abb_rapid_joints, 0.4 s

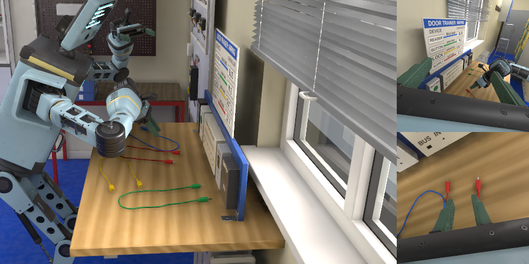R joints 98 45 -65 136 -126 104 89, 465 -175 121, 56 -1 -83, -16 -98 -10, 32. L joints 93 50 -14 132 -88 60 12, 402 139 444, 48 -87 -7, -87 -47 -15, 110. Torso joints 415. Base. Camera 422 -1914 764, 11 93 -35, 99 -11 4
T_ROB_R: MoveAbsJ [97.9,44.6,-65.1,135.7,-125.9,103.8,89.4], vmax, fine, tool0;
T_ROB_R: g_MoveTo 32.5;
T_ROB_L: MoveAbsJ [93.2,49.6,-14.4,132.1,-87.6,60.1,11.7], vmax, fine, tool0;
T_ROB_L: g_MoveTo 110.0;
Set_torso [415.0];
Set_base [0.0,0.0,0.0];

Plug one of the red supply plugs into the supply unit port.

T_ROB_R: MoveAbsJ [104.3,44.2,-82.3,130.7,-130.6,104.5,100.7], vmax, fine, tool0;
Set_base [-0.1,-0.2,0.0];
